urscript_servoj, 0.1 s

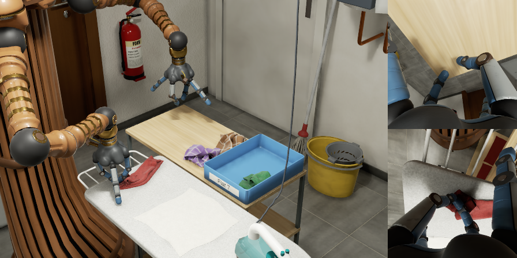R joints 52 72 -131 134 47 -74 60, 370 -140 898, 1 5 -100, 83 56 3, 0, tips 0 1 175, 126 0 173, 0 14 176, -124 0 173. L joints 92 77 -116 132 63 -81 127, 417 412 979, 0 0 -100, -15 -99 0, 34, tips 0 27 179, 146 0 157, 0 -27 179, -146 0 158. Torso joints 490. Base. Camera 1269 -1575 2124, -32 80 -52, 93 36 -2
servoj([0.9159, 1.2490, -2.2801, 2.3394, 0.8156, -1.2960, 1.0441]) # right
rq_move(255) # right
set_thumb([0.000, 0.001, 0.175]) # right
set_index([0.126, 0.000, 0.173]) # right
set_middle([0.000, 0.014, 0.176]) # right
set_ring([-0.124, 0.000, 0.173]) # right
servoj([1.6002, 1.3430, -2.0206, 2.3053, 1.0912, -1.4083, 2.2148]) # left
rq_move(211) # left
set_thumb([0.000, 0.027, 0.179]) # left
set_index([0.146, 0.000, 0.157]) # left
set_middle([0.000, -0.027, 0.179]) # left
set_ring([-0.146, 0.000, 0.158]) # left
set_torso([0.490])
set_base([0.000, 0.000, 0.0000])

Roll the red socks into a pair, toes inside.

servoj([0.9172, 1.2532, -2.2741, 2.3487, 0.8181, -1.3012, 1.0469]) # right
set_thumb([0.000, -0.015, 0.177]) # right
set_index([0.142, 0.000, 0.162]) # right
set_middle([0.000, 0.016, 0.176]) # right
set_ring([-0.141, 0.000, 0.162]) # right
rq_move(210) # left
set_ring([-0.146, 0.000, 0.157]) # left
set_base([0.000, 0.000, -0.0004])
